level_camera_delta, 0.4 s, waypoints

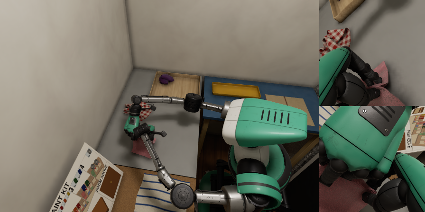R -139 966 653, -1 100 -9, -20 -9 -98, 5, tips 16 32 124, 20 53 126, 7 50 126, -10 41 57, -22 42 51. L -54 965 636, -1 100 -10, -18 -10 -98, 3, tips 11 -30 125, 24 -47 125, 5 -50 124, -10 -42 56, -22 -42 51. Base. Camera 1861, 0 73 68, 100 0 0

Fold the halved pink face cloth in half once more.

R491456460477500504496t504534485i500482492m498484490r500501499l500500500 L492455461477500505497t508462483i493515493m500515492r501501501l501501501 B500500500
